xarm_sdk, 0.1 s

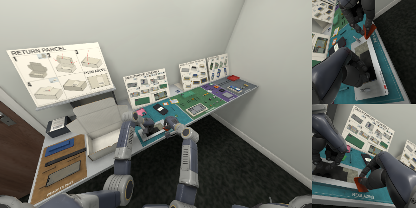R 579 -63 76, 34 32 -88, 87 24 43, 0, tips 14 35 125, 18 43 121, 7 45 63, -10 43 56, -22 42 51. L 558 49 36, -2 3 -100, -65 76 4, 0, tips 15 -36 123, 16 -57 124, 6 -43 73, -10 -40 66, -22 -39 59. Base. Head 0 40. Camera 118 0 663, 76 0 -65, 0 -100 0
right.set_servo_cartesian([579.2, -62.9, 76.1, 154.2, -11.6, 110.6])
right.set_gripper_position(0)
right.move_thumb(13.8, 35.1, 125.0)
right.move_index(18.4, 43.2, 121.3)
right.move_middle(6.7, 45.1, 62.7)
right.move_ring(-10.0, 43.0, 55.5)
right.move_little(-21.9, 41.7, 50.6)
left.set_servo_cartesian([557.5, 48.6, 36.4, 177.9, 0.4, -139.6])
left.set_gripper_position(0)
left.move_thumb(15.5, -35.9, 123.3)
left.move_index(16.2, -56.6, 124.4)
left.move_middle(6.4, -43.4, 73.4)
left.move_ring(-9.8, -40.2, 65.8)
left.move_little(-21.6, -38.9, 59.0)
base.move(0.0, 0.0, 0.0)
head.move(-0.1, 40.1)

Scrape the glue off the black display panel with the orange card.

right.set_servo_cartesian([581.3, -48.8, 67.4, 154.3, -11.6, 110.6])
right.set_gripper_position(3)
right.move_thumb(19.7, 55.6, 117.1)
right.move_index(21.5, 28.3, 112.0)
right.move_middle(6.7, 45.2, 62.7)
right.move_ring(-10.1, 43.2, 55.2)
right.move_little(-21.5, 41.7, 50.7)
left.set_servo_cartesian([557.5, 48.6, 31.7, 178.2, -0.1, -139.8])
left.set_gripper_position(44)
left.move_thumb(14.9, -32.3, 124.4)
left.move_index(15.0, -61.2, 125.3)
left.move_middle(6.3, -43.5, 74.5)
left.move_ring(-9.9, -40.3, 66.4)
left.move_little(-21.4, -39.0, 60.2)
base.move(-0.1, 0.0, 0.0)
head.move(-0.1, 40.0)
